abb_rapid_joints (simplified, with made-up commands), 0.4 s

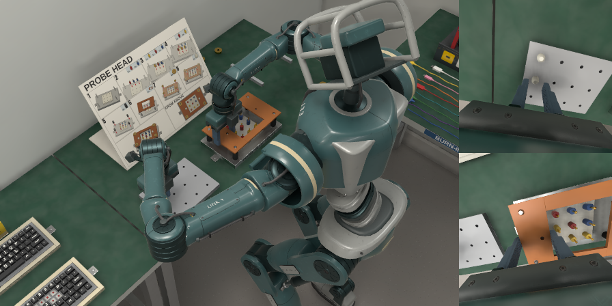R joints 85 2 -89 93 -94 91 -89, 372 84 75, -1 0 -100, 1 -100 0, 57. L joints 112 80 -122 120 -92 79 -141, 361 360 53, 0 0 -100, 0 -100 0, 28. Torso joints 328. Base. Camera -385 871 1357, 43 -45 -78, -74 -68 -1
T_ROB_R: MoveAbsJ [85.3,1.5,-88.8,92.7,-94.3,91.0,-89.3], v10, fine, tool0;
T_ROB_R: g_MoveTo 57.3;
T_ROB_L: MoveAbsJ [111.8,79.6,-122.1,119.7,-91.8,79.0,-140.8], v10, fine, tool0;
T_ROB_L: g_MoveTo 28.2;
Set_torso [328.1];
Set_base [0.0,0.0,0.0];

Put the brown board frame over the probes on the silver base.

T_ROB_R: MoveAbsJ [84.9,1.4,-89.4,92.4,-94.8,90.7,-89.4], v20, fine, tool0;
T_ROB_R: g_MoveTo 47.7;
Set_base [-0.2,0.1,0.0];
